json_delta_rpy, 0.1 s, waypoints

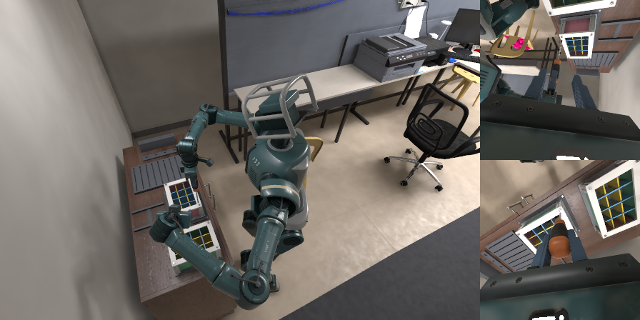R 392 52 1091, 2 0 -100, -16 99 -1, 29. L 389 258 1160, 1 -71 -71, 100 1 0, 46. Base. Camera 141 758 1975, 4 -69 -72, -100 -6 -1

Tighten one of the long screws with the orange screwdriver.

{"right": {"position": {"x": -0.5, "y": 0.5, "z": -5.9}, "rotation": {"roll": 0.0, "pitch": -0.3, "yaw": 21.6}, "grip": 0.00}, "left": {"position": {"x": -0.2, "y": -0.3, "z": -0.3}, "rotation": {"roll": 0.0, "pitch": 0.1, "yaw": 0.4}}, "base": {"forward": 0.0, "left": 0.4, "turn_left": 0.0}}
